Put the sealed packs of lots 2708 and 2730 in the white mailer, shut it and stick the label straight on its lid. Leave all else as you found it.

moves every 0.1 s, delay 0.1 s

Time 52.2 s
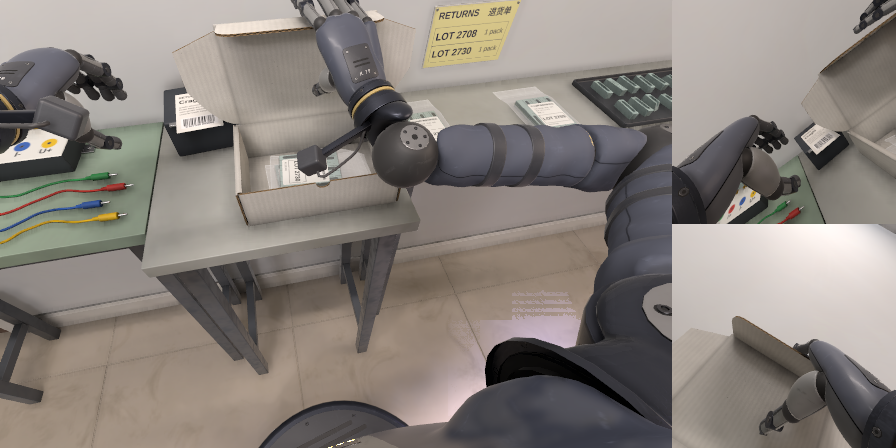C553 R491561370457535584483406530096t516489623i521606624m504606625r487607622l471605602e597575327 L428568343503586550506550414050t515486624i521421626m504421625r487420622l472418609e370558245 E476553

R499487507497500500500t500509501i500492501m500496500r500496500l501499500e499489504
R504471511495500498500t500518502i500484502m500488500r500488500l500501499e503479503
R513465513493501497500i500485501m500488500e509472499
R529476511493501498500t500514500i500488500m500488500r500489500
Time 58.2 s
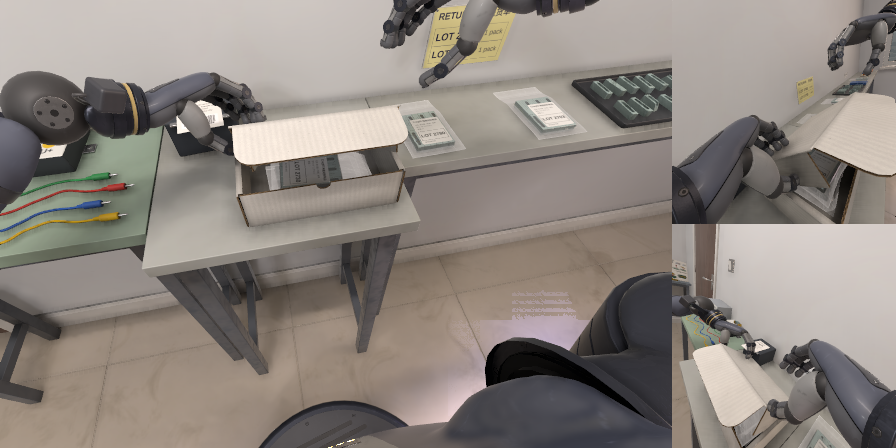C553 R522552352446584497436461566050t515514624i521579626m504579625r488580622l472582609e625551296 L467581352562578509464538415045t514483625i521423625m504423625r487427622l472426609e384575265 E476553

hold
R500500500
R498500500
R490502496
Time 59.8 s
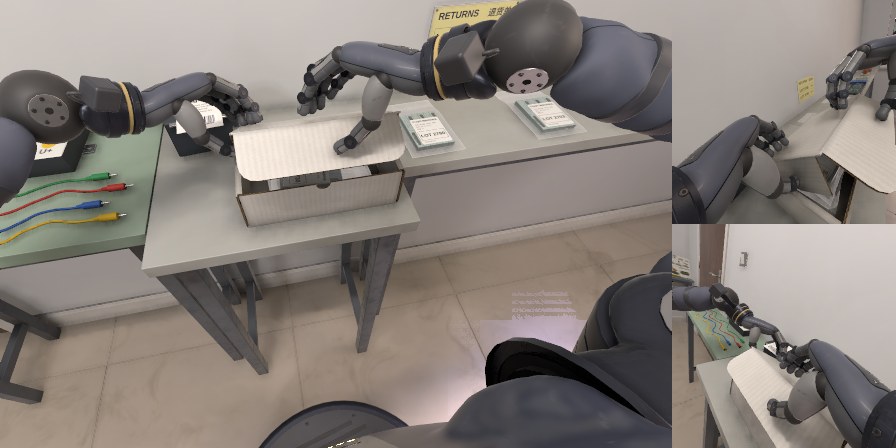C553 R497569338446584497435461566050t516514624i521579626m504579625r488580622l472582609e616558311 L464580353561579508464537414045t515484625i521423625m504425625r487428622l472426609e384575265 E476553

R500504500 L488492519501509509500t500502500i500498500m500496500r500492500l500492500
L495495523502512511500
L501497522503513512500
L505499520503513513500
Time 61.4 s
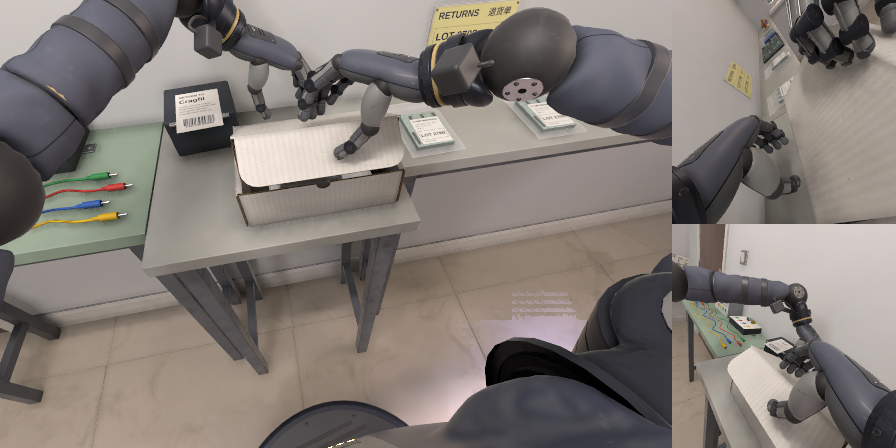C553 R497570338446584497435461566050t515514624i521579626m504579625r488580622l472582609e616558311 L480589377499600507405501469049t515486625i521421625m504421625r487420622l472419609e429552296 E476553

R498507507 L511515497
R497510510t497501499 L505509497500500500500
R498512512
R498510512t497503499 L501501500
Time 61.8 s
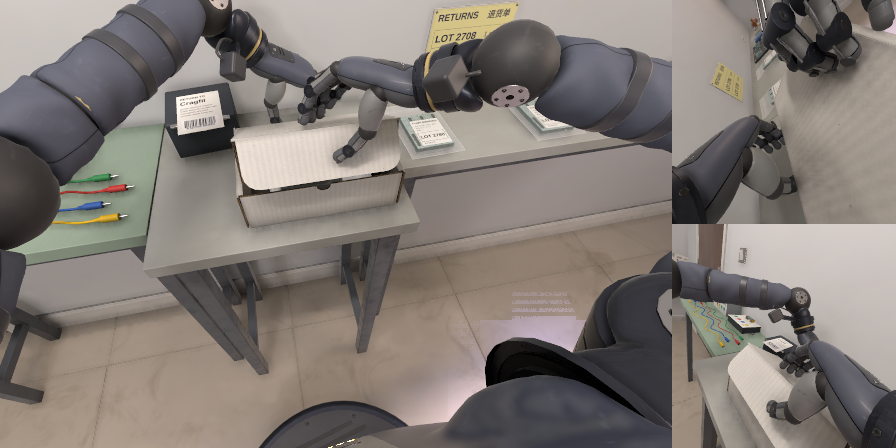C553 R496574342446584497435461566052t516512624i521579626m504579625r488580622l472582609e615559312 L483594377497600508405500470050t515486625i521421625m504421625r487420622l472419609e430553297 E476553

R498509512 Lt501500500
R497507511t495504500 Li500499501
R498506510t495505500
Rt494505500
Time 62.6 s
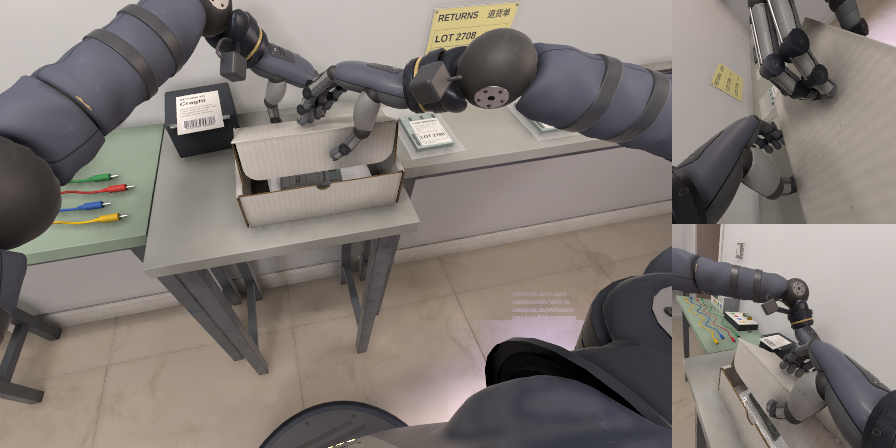C553 R495577346446584497435461566051t516513624i521579626m504579625r488580622l472582609e614560314 L483594377498600508405500470050t514486624i521420626m504421625r487420622l472419609e430553297 E476553

Rt494506500
Rt494505499
Lt502500500
hold
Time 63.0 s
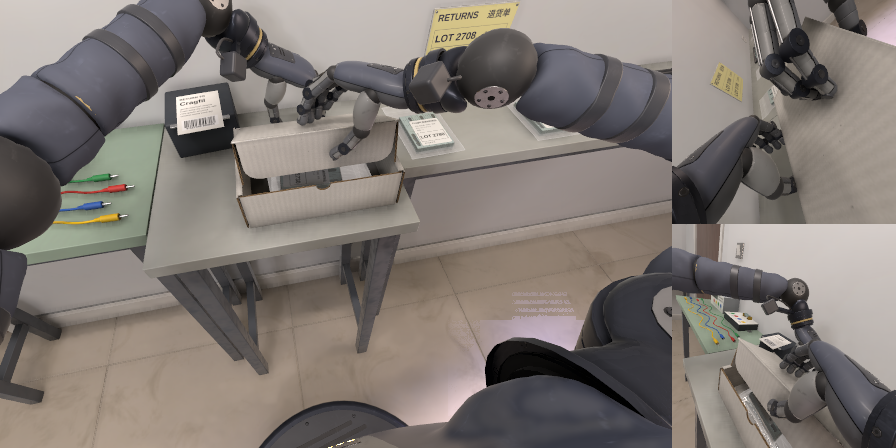C553 R495577346446584497435461566050t515514624i521579626m504579625r488580622l472582609e614560314 L483594377497600508405500470050t515486624i521421625m504421625r487420622l472419609e430553297 E476553

hold
R500506501499502499500
R500511499499504497500
R500514498498505495500 Li501499501
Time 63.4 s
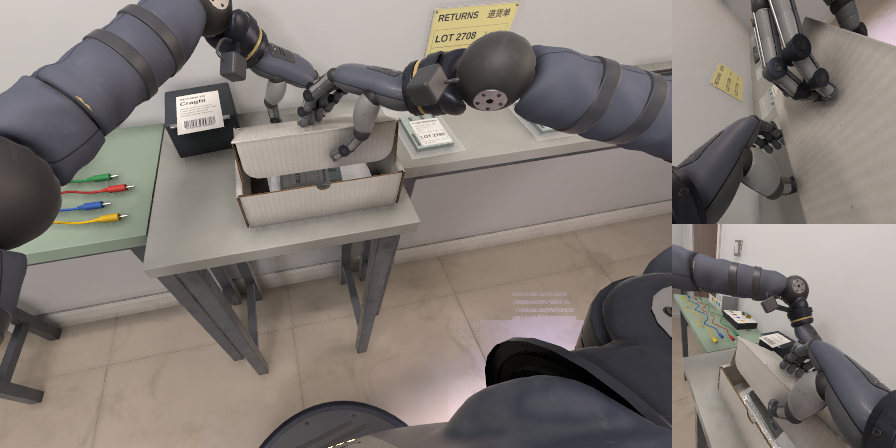C553 R495579346448585498437463568050t514515624i521579626m504580625r488580622l472582609e614561314 L483594377497600508405500470050t515486624i521421625m504421625r487420622l472419609e430553297 E476553

R500516497496507493500
R500515495494509491500t497505499
R499510493493511490500m499496500 L500500500
R498507492492512490500t500507500 L499491501
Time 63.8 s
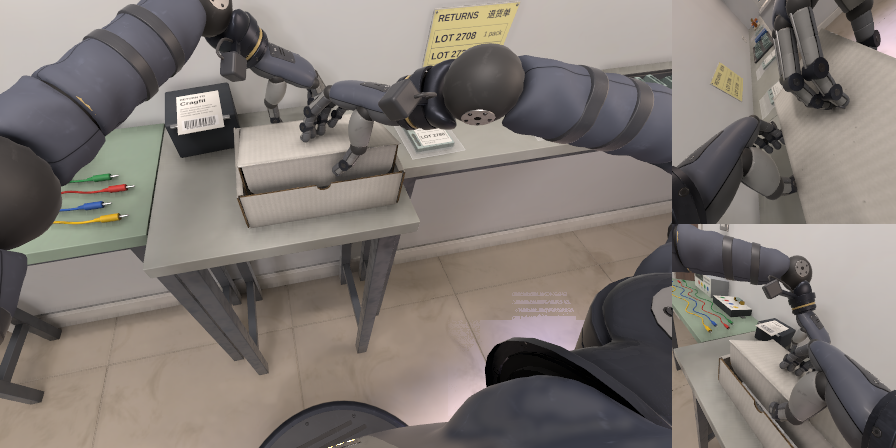C553 R495583344457590498442474578055t511511624i521579626m505584626r488583622l472582609e610563318 L483594377498600508405500470050t515486624i521420626m504421625r487420622l472419609e430553297 E476553

R497505491491513490500t501508500m499493500r499496499 L496480502
R498507491491511491500t501509500m499492500r499494499 L492470501502497499500e492482498
R498510492493509493500t502506500m499493500 L487466500503494497500t499497500i499504499m500503500r500504500l500503500e479481492
R498512495495505495500t502502500m499494499r500496500 L483472497505490495500t499488500i499512499m500512500r500512500l500511500
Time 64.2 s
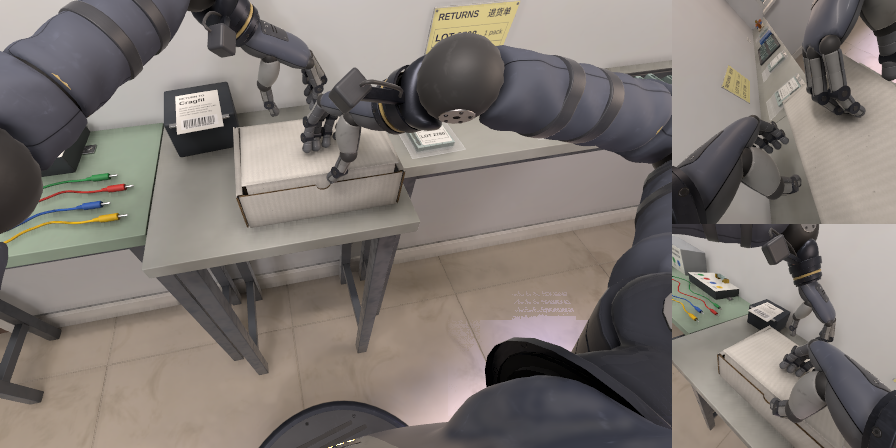C553 R495585340467594495454489588044t512519624i521579626m504578626r487580621l472582609e601564326 L480582377499599510406503466049t516485624i522421626m504421625r487421622l472419609e426546295 E476553

R499510497t502496500 L483483494507487493500i499512500r500513500l500512500
R500507498t502495500m500500499 L484494491508485492500t500496500i500504500m500504500r500505499l500505500
R500503498t501495500m501503500 L485498490507484492500t500493498i500504499m500501499r500504499l500504500
R500494498m501504500 L485499491507485492500t500499500i500503500m500502500
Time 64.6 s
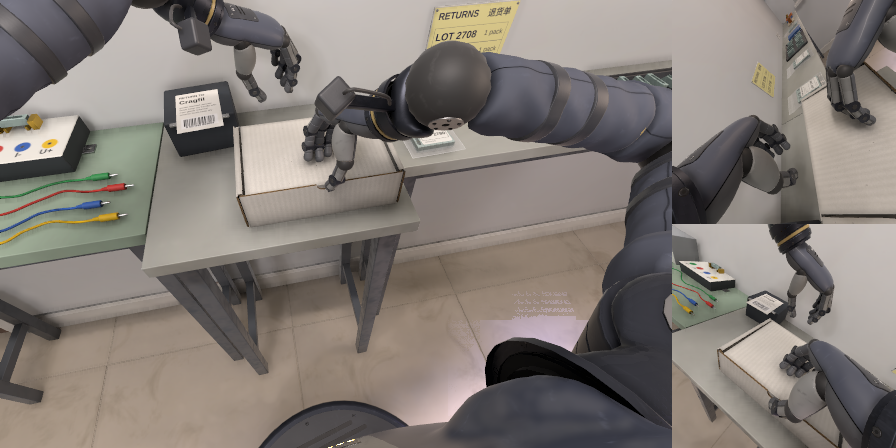C553 R495587340469595494455491589047t515516624i521579626m503576625r487580621l472582609e600564327 L473577374506597522416517448031t515476624i521430625m504430625r487431621l472429609e407546288 E476553

R500483499t500503500i500496500m501497501r500496501l500496500 L485499491507485493500t500495499i500504500m500502500r500502500
R504474505501495500500t500505500i500495499r500495500l500495500 L485499491507485493500t501486496i500508498m500505499
R509474509503489498500i500494499r500495500l500495500 L486499490508485492500t500499500i500501500m500502500
R513481513504485498500t500505500i500494500m500496500r500495500l500495500 L486500490508485492500t500496500i500503500
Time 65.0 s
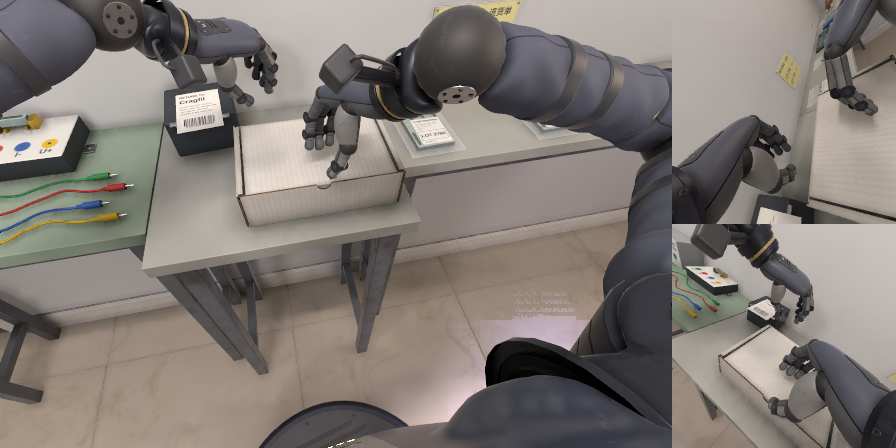C553 R497579342471595493448490585040t515519624i521574625m504574626r487574621l472577609e601561326 L467577371510593535432532434014t516465622i521438624m504434624r487433621l472431609e394545278 E476553

R514491515504482498500t500504500l500495500 L487500490507485492500t499507503i500497502e480495481
R515496515504482497500t500501500i500500501 L486500491507485492500t500497500i500502500m500501500
R515498515504482497500t501511498i500496499m500496499 L487500491507485492500t500504501i500498500m499500500
R514498515505482497500t500502500i500498500m500499500 L486500491507484492500
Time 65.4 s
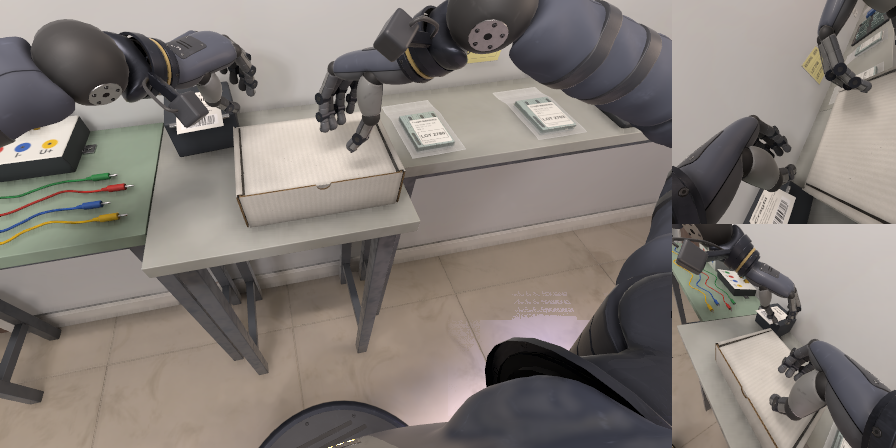C553 R503576348477597491427488568033t515523624i521571626m504570625r487571622l472573609e607560321 L461576367512587547452547425018t515468624i521437625m504434625r487433621l472431609e386547271 E476553

R514498515505482497500i500499500 L486500492507484492500
R515499515504482497500 L486500492508485493500
R515499515504482497500 L486501492508485494500m501500500
R514498515505481497500t500499500 L487502492509484494500
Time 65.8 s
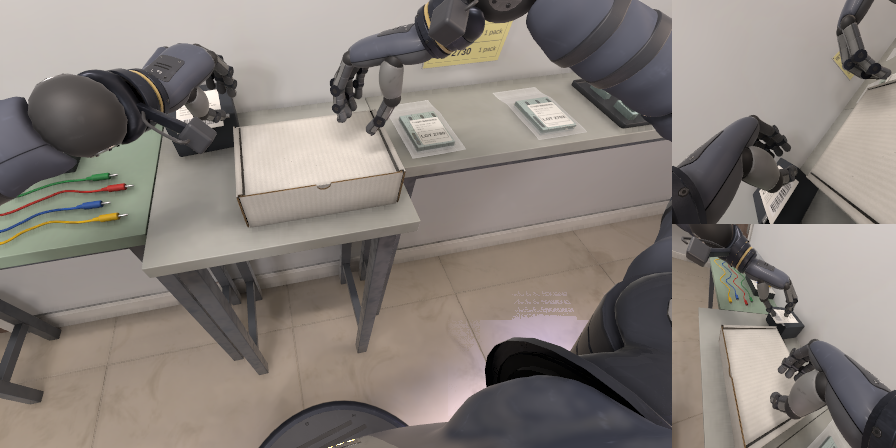C553 R509576354483598492412488545031t515524624i521570626m504570625r487571622l472573609e608560320 L456576364509580559476559423023t515472624i521435625m504434625r487433621l472431609e382561266 E476553

R514498514505481497500 L488504493510484495500e500528495
R514499514505482497500e496498504 L490506493510485496500
R515498515505482497500 L491507493510485497500
R515498515505482497500 L492509494511485499500
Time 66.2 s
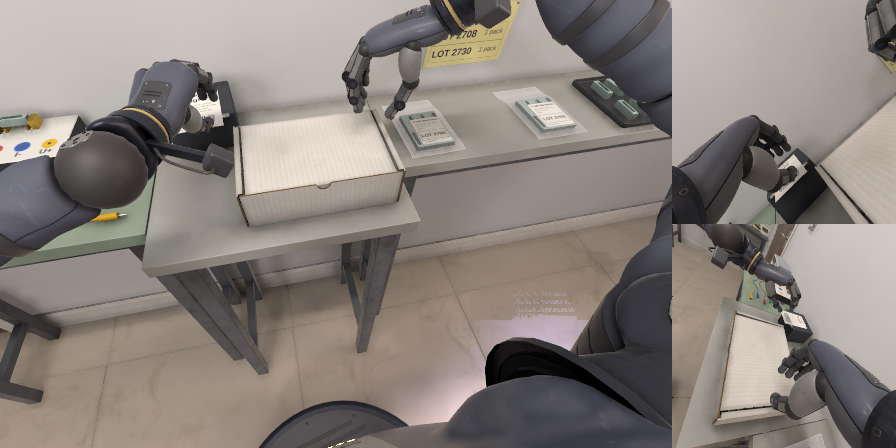C553 R516575361489599496402490519031t515524624i521570626m504570625r487571622l472573609e607560321 L451578361499570571497571430023t515472624i521435625m504434625r487433621l472431609e383573264 E476553

R514498514504482497500 L492511494512485500500
R512498512504484497500 L494512495512485501500
R510499510503487498500 L495513495511486501500
R507500506502492499500 L496512496510488501500
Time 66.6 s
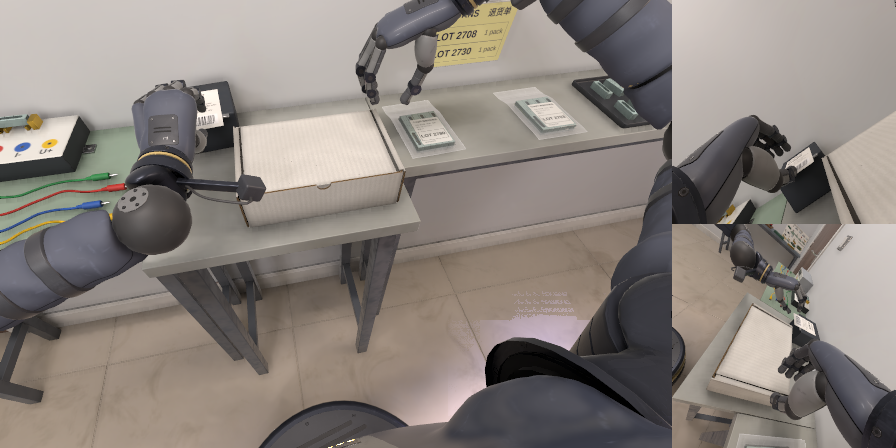C553 R521574366493600499400493495031t515524624i521570626m504570625r487571622l472573609e603560325 L447582359483557580511582444023t515472625i521435625m504434625r487433621l472431609e388585265 E476553

R502500502 L496509497509489501500e511515504
L498505498506493501500
hold
hold
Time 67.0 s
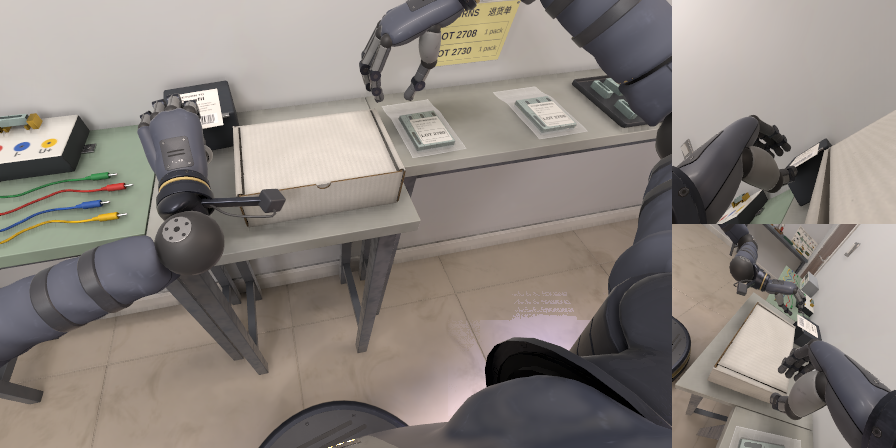C553 R522574367493600499401493492031t515524624i521570626m504570625r487571622l472573609e602560325 L446584358474550583516587453023t515472624i521435625m504434625r487433621l472431609e391589266 E476553

L500500500
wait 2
L498505507497500499500
L496510514496500499500
L495510517497500499500
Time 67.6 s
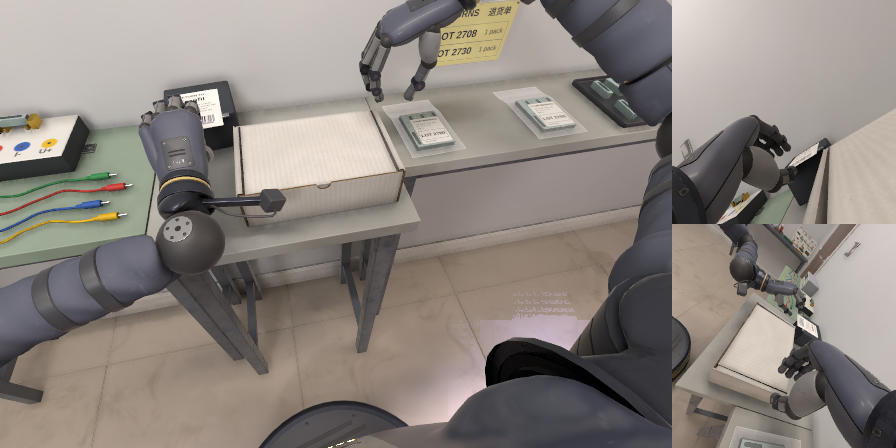C553 R522574367493600499401493492031t515524624i521570626m504570625r487571622l472573609e602560325 L445586360474552581516585450023t515472625i521435625m504434625r487433621l472431609e392589267 E476553

L495507516498500499500t500495500i500503500m500504500r500504500l500505500
L496503514i500504500
L497500511t500495500i500504500m500504500r500504500l500506500
L498500506t500495500i500504500m500504500r500505500l500506500e500495503
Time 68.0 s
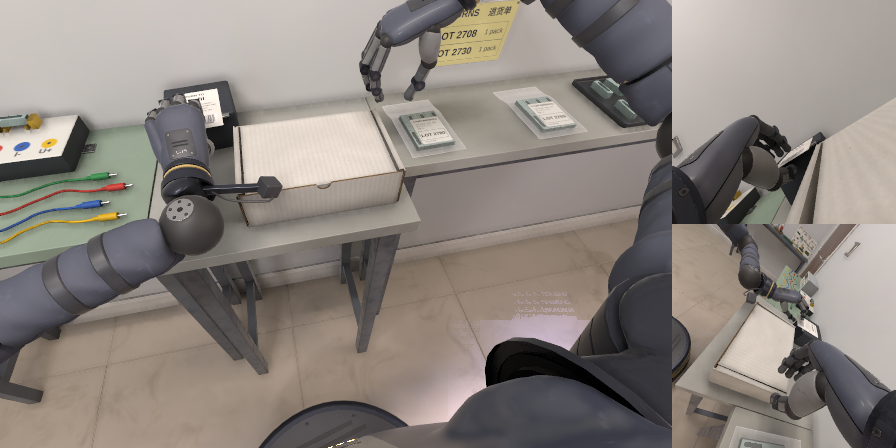C553 R522574367493600499401493492031t515524624i521570626m504570625r487571622l472573609e602560325 L443589367474554580517584448016t515468625i521437625m504437625r487437621l472436609e393589268 E476553

L499500502t500495500i500504500m500504500l500506500e499496501
Lt500495500i500504500m500504500r500505500l501506500
Lt499495500i500505500m500505500r500505500l501506500
Lt499495500i500505500m500504500r500505500l500505500
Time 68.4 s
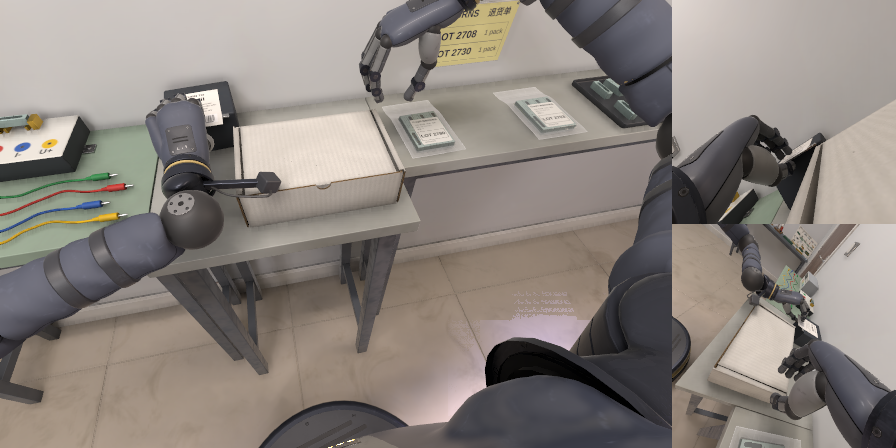C553 R522574367493600499401493492031t515524624i521570626m504570625r487571622l472573609e602560325 L443589368474554580517584448006t516463625i521442625m504442625r487442621l472443610e393588268 E476553

Lt500495500i500505500m500505500r500505500
Lt500497500i500505500m500505500r500505500
Lt501496498i500502499m500501499r500504500l500502500
Lt501490496i500504498
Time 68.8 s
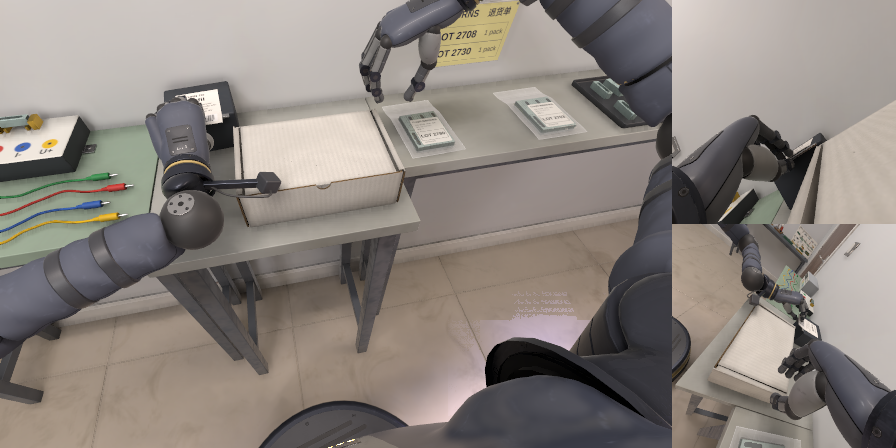C553 R522574367493600499401493492031t515524624i521570626m504570625r487571622l472573609e602560325 L443589368474554580517584449001t515461626i521446626m504446626r487447622l472447609e393588268 E476553

Lt501485494i499505497m500501498
Lm500502499
Lt501488496m500503499r501503499
Li500506498
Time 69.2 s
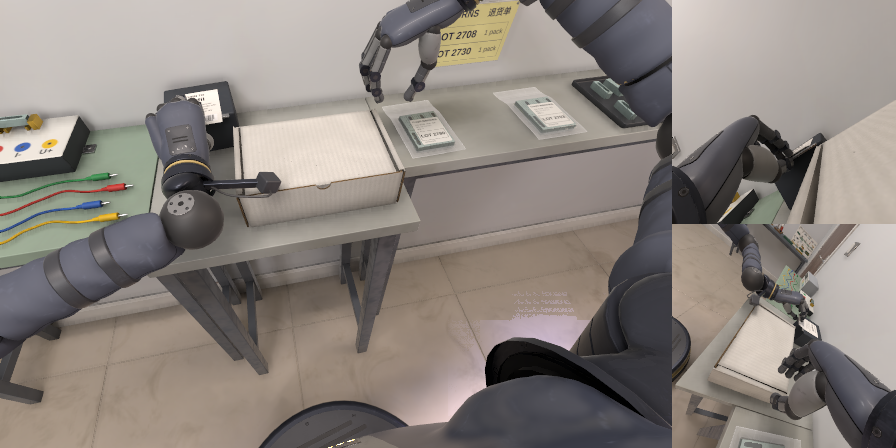C553 R522574367493600499401493492031t515524624i521570626m504570625r487571622l472573609e602560325 L443589368474554580517584449000t515458624i520445625m504445625r487447622l472448610e393588268 E476553

L499495501t501489497
L499487502
L499479504
L498473505
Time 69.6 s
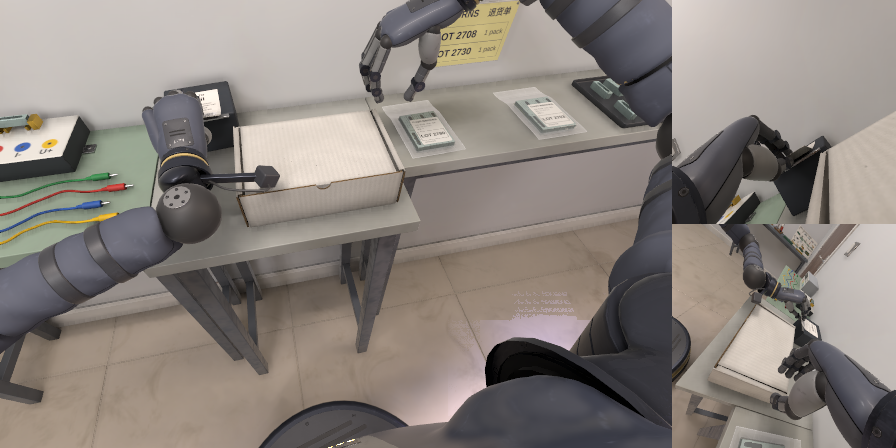C553 R522574367493600499401493492031t515524624i521570626m504570625r487571622l472573609e602560325 L443584368474554580517584448000t515457624i521446625m504445625r488450621l472448610e393586269 E476553

L498469507e498482508
L498465507e499478510
L503465506
L512469503500501500500
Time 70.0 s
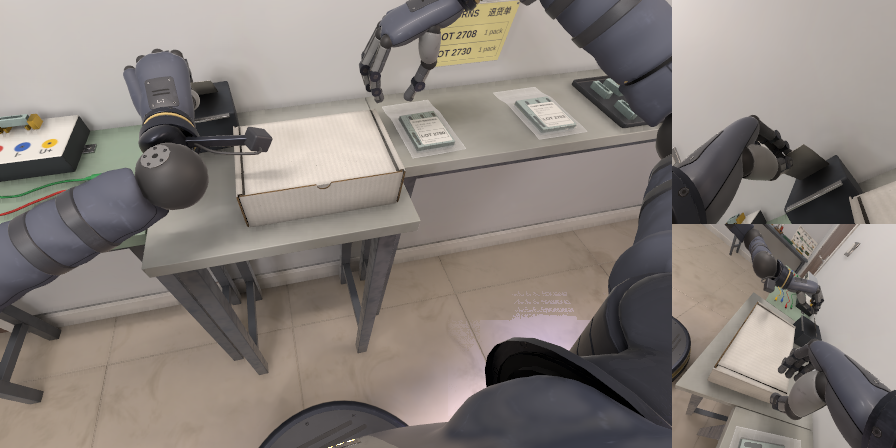C553 R522574367493600499401493492031t515524624i521570626m504570625r487571622l472573609e602560325 L442570371474554580517584448000t515457624i521446625m504445625r488450621l472448610e393578273 E476553

L526480497501502500500
L539491490501502501500e519499516
L547500486501503501500e524501518
L548501486502503501500e526503517
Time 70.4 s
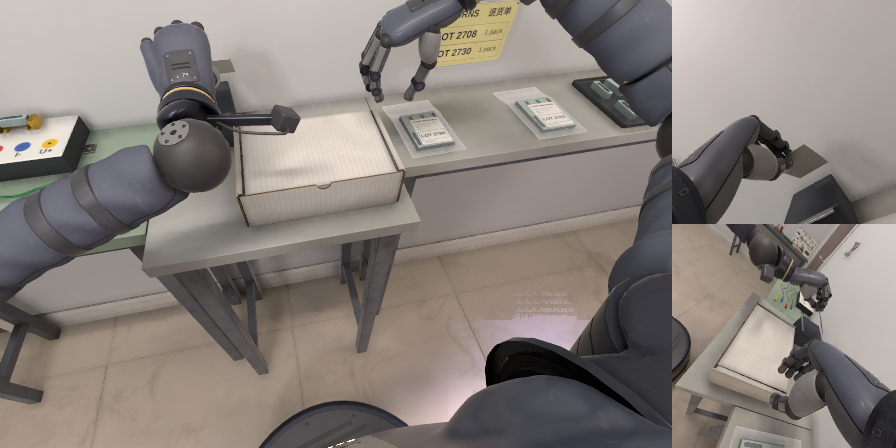C553 R522574367493600499401493492031t515524624i521570626m504570625r487571622l472573609e602560325 L457565368477553581515585449000t515457624i521446625m504445625r488450621l472448610e401577280 E476553

L547502486502502500500e529505517
L547501485501502500500e530505516
L547502485501503500500e532504515
L546501486501503501500e533502514
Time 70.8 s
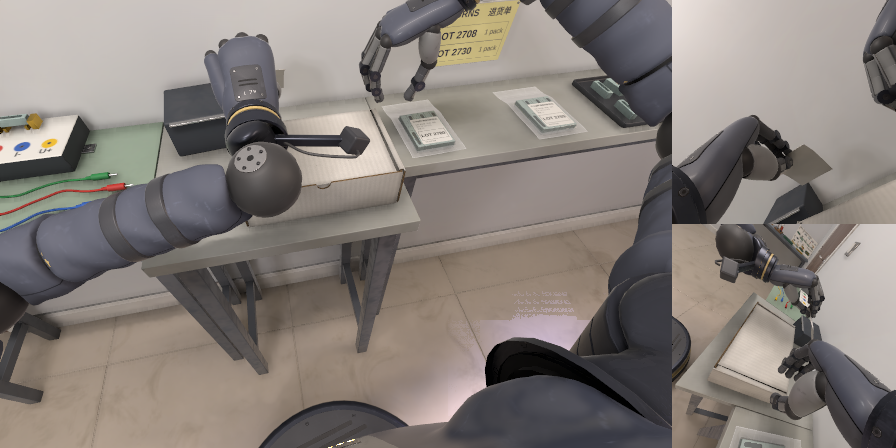C553 R522574367493600499401493492031t515524624i521570626m504570625r487571622l472573609e602560325 L478565362480551583512586450000t515457624i521446625m504445625r488450621l472448610e414579287 E476553

L538501488501502501500t501492497i499507498m500504498e528501511
L527501492501502500500e520496508
L515501495e510494505
L505500498e504494503
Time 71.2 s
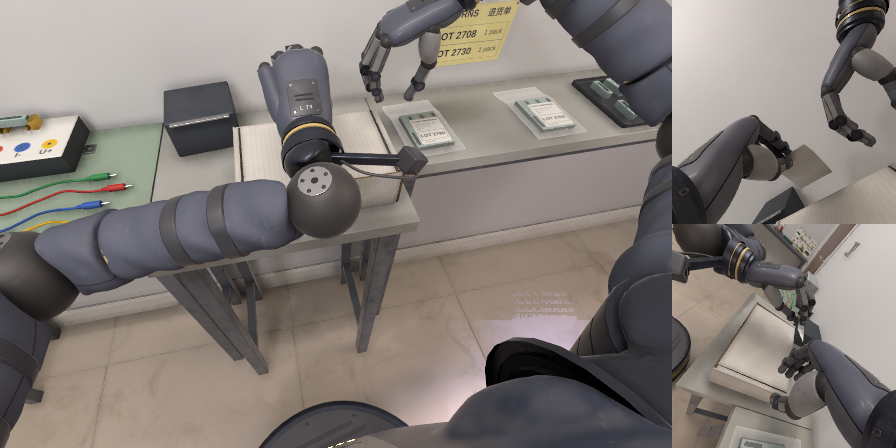C553 R522574367493600499401493492031t515524624i521570626m504570625r487571622l472573609e602560325 L490566359482550585511587451000t515457624i520446626m504446625r488450621l472448610e423578291 E476553

Le500498501
hold
hold
hold
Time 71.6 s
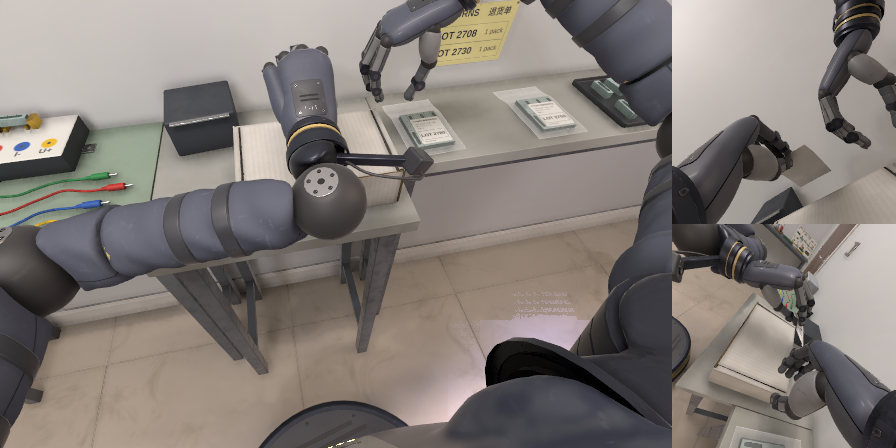C553 R522574367493600499401493492031t515524624i521570626m504570625r487571622l472573609e602560325 L490565359482550585511587451000t515457624i520446626m504446625r488450621l472448610e423577291 E476553

L501503493500501499500
L502507487501501498500
L503509484501501498500
R498500500 L503509485
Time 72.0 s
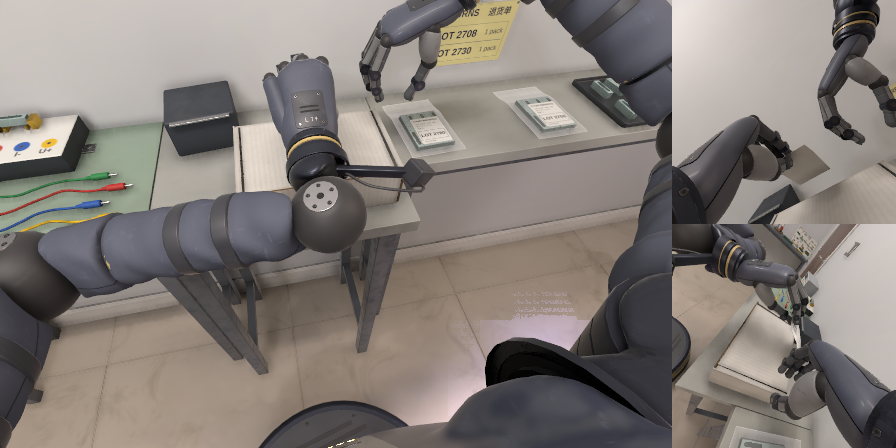C553 R522574367493600499401493492031t515524624i521570626m504570625r487571622l472573609e602560325 L491568354484550585512587452000t515457624i520446626m504446625r488450621l472448610e423580290 E476553

R490502499500499499500 L503510487
R478504498500497498500 L502511488
R463507497501495498500 L502513489e500505498
R453509497501495497500 L501514490e500507497
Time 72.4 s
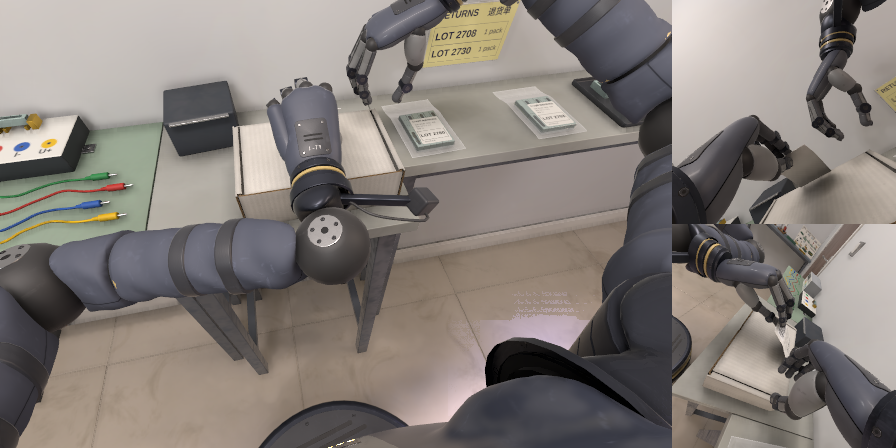C553 R513576366495600499401495488031t515524624i521570626m504570625r487571622l472573609e596561330 L492573349484550585512587452000t515457624i520446626m504446625r488450621l472448610e423583289 E476553

R449510496501494497500 L502515490e501515494
R450511496500494497500 L502516491e502522491
R460511496500495498500 L502515493e502519492
R473511496501497499500 L501512495e500511495
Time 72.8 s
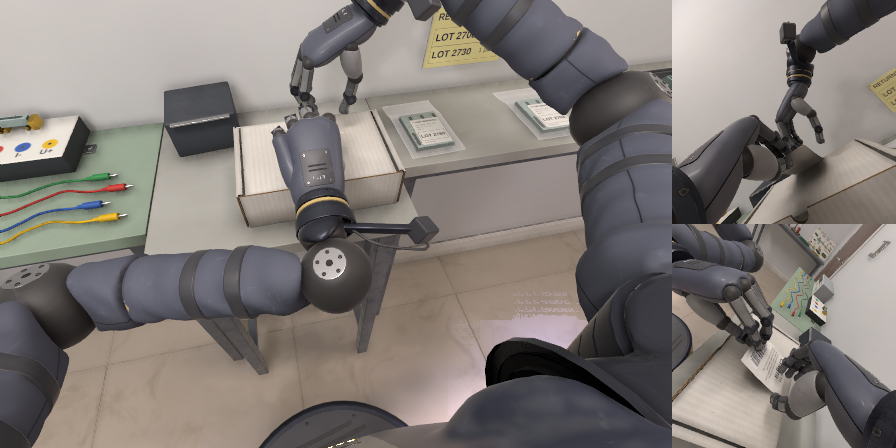C553 R493580364500600499402499480031t515524624i521570626m504570625r487571622l472573609e580563338 L493580345484550585512587452000t515457624i520446626m504446625r488450621l472448610e424590286 E476553

R487512497 L501506497
R496514497500499500500
R500514497
R500512497500500500500
